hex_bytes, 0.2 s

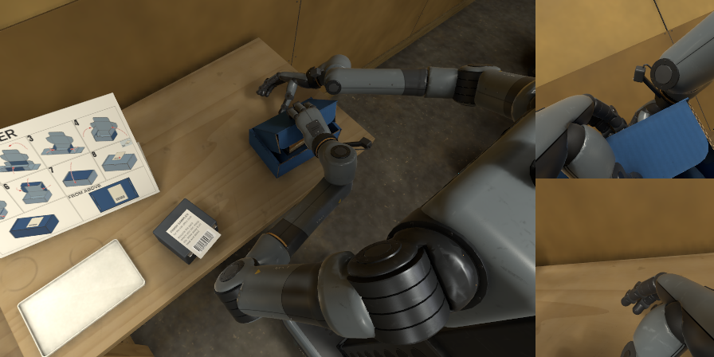R 57 829 719, -57 67 -48, -61 5 79, 87, tips 17 -4 124, 28 99 125, 6 99 125, -17 99 121. L 150 750 578, -5 82 56, 49 51 -70, 43, tips 17 -20 123, 26 -78 124, 6 -80 123, -16 -83 120. Base. Camera 1694, 5 88 47, 100 -5 0

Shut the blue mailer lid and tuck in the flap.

8008008008008008001168097F38058008008008008008008008008007F780582E8037C9804EF17EC8748378067E680D80080880C800800800800800800
